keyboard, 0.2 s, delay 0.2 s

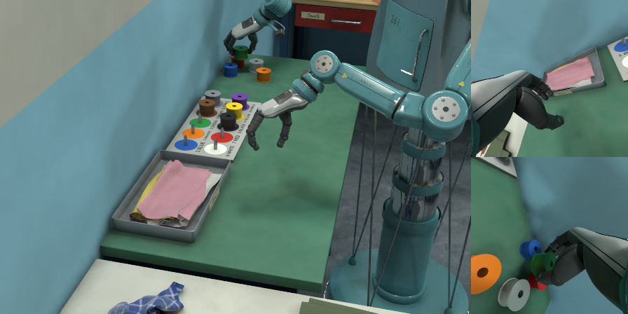R 35 837 2194, -6 91 41, -99 0 -14, 41, tips 15 17 124, 21 73 125, 4 73 125. L 92 770 1426, -12 99 -5, 93 13 33, 50, tips 15 -15 124, 21 -79 125, 4 -79 125. Base. Camera 917, 1 49 87, 100 -2 0

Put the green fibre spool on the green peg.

R> a9 r1 s31 q3 x14
